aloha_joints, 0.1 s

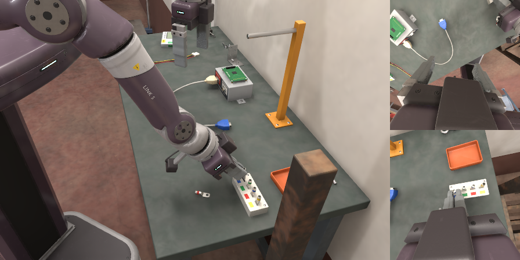R joints -35 73 10 70 -28 -14 20, 544 184 54, 45 45 -77, 71 -71 -1, 7. L joints 21 12 20 116 0 32 -21, 360 304 254, 0 0 -100, 0 -100 0, 94. Torso joints 797. Camera 703 -313 606, -37 67 -64, 88 48 0
[0.366, 0.211, 0.356, 2.024, 0.001, 0.552, -0.366, 1.00, -0.616, 1.275, 0.172, 1.220, -0.489, -0.240, 0.352, 0.07, 0.797]

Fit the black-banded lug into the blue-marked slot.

[0.366, 0.211, 0.356, 2.024, 0.001, 0.552, -0.366, 1.00, -0.617, 1.278, 0.176, 1.216, -0.480, -0.243, 0.343, 0.00, 0.797]
